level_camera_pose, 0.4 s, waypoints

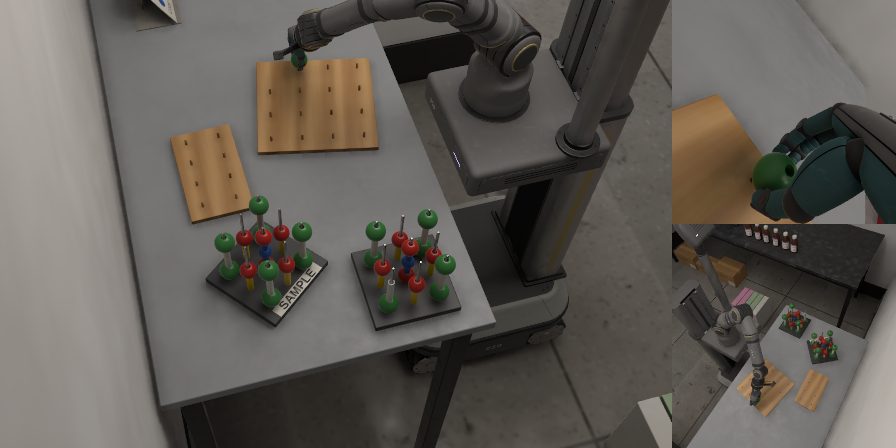R -69 1426 1348, 0 100 0, -27 0 96, 31, tips 13 17 104, 18 61 105, 3 61 105. Base. Camera 1484, 1 84 54, 100 -1 0
R483856587500600500473500596031t500500500i500500500m500500500 B500500500

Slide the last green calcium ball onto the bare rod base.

R490844564500600500464500593016t501514497i499492498m501494499 B501500500
